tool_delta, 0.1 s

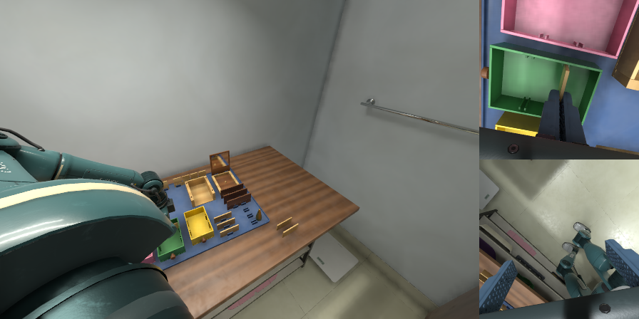R 432 204 -7, 0 100 -1, 0 -1 -100, 110. L -267 558 389, 1 100 0, -44 1 90, 3. Base. Head 40 34. Camera 623, 0 56 83, 100 0 0

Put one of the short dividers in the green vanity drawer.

L500500505500500500497 B500500500
